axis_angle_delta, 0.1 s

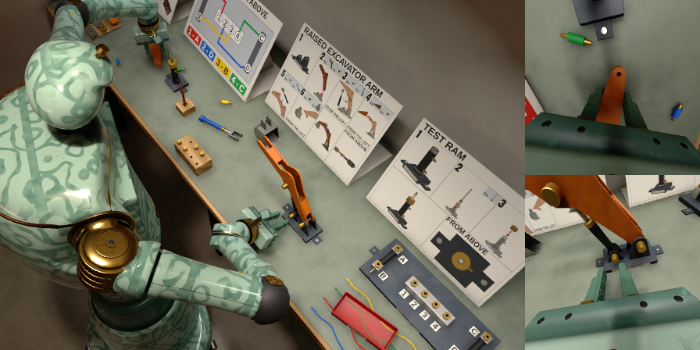R 465 -98 44, 81 25 -53, 29 -96 -2, 24. L 314 687 28, 0 0 -100, -99 14 0, 36. Base. Camera 183 -677 1267, 20 50 -84, 93 -37 0

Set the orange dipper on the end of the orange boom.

right position: -1.0 1.6 3.7; rotation: 0.54 0.84 -0.07 4.0
left position: 0.1 -0.8 4.2; rotation: -0.28 0.11 -0.95 3.4; gripper: 2.7
base: 0.0 0.0 0.0
